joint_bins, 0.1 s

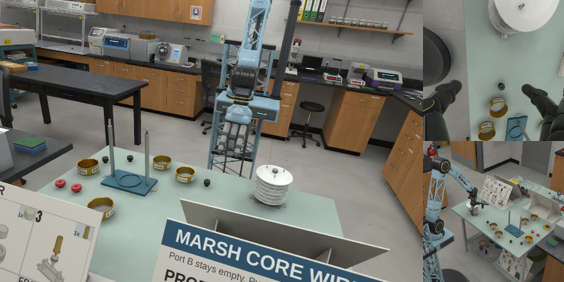R joints -17 19 -11 128 8 22 1, 604 64 167, 20 1 -98, 98 -3 20, 114, tips 0 -72 176, 30 125 157, 0 65 178, -30 125 157. Torso joints 517. Base. Camera 1526 151 619, -89 -17 -43, -24 96 11

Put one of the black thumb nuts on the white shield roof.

139 125 133 136 126 116 110 165 128 130 128 128 128 128 128 125 128 128 128 128 128 128 128 128
